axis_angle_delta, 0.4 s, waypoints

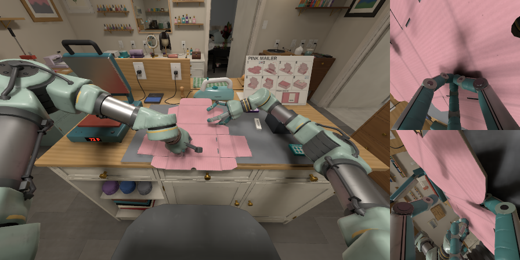R 638 -72 931, 6 88 -46, -82 -22 -53, 75, tips 0 -45 146, 41 23 147, -39 23 146. L 483 55 888, 48 -16 -87, -88 -7 -47, 0, tips 0 3 144, 5 -5 146, -5 -5 146. Base. Head 1 41. Camera 109 1 1309, 75 1 -66, 2 -100 0

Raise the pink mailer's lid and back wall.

right position: -3.0 0.1 2.3; rotation: -0.02 -1.00 0.00 17.4; gripper: 6.0; thumb: 0.0 0.0 0.0; index: -0.9 -0.4 -0.1; middle: 0.0 0.0 0.0
left position: 0.1 0.1 -1.1; rotation: 0.13 0.93 0.35 0.7; gripper: 4.8; thumb: 0.0 -2.7 -2.1; index: -3.6 2.3 -3.8; middle: 3.6 2.3 -3.9
